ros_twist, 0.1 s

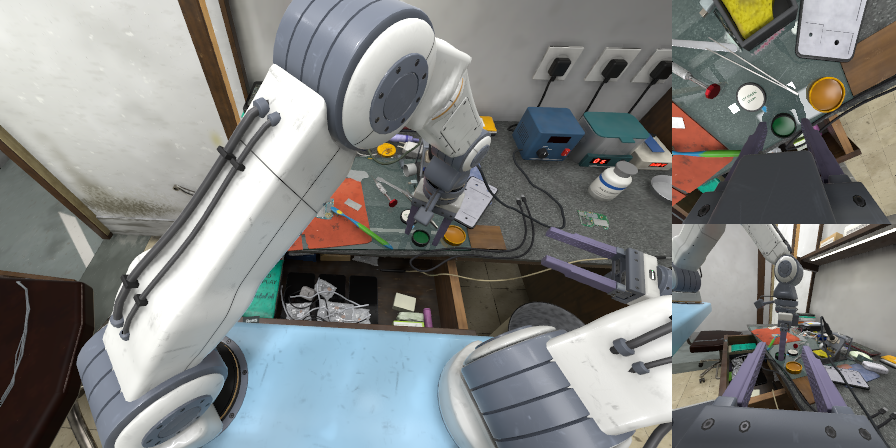R 518 -345 127, 42 91 0, 91 -42 1, 52. L 605 -161 22, 0 0 -100, -42 -91 0, 50. Camera 233 4 566, 58 3 -81, 6 -100 0

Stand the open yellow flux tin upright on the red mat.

right_twist: {linear: {x: 0.000, y: 0.000, z: 0.000}, angular: {x: 0.00, y: 0.00, z: 0.00}}
right_gripper: {position: 0.052}
left_twist: {linear: {x: 0.016, y: -0.082, z: 0.074}, angular: {x: 0.00, y: -0.01, z: 0.48}}
left_gripper: {position: 0.055}
